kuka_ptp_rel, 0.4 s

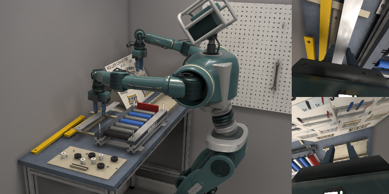R joints 91 48 -74 75 -95 106 27, 540 -342 1020, 0 -1 -100, -2 -100 1, 38. L joints 90 9 -103 54 -82 79 -46, 583 65 871, 0 0 -100, -100 0 0, 35. Torso joints 364. Base. Camera -318 1537 1586, 37 -86 -34, -92 -40 1

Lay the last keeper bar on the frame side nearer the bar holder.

R: PTP_REL {A1 -0.07, A2 -0.02, A3 -0.02, A4 -0.12, A5 -0.03, A6 -0.08, A7 -0.10}
L: PTP_REL {A1 6.50, A2 8.15, A3 0.67, A4 20.84, A5 1.19, A6 2.01, A7 12.09}
L: GRIP(1.2)
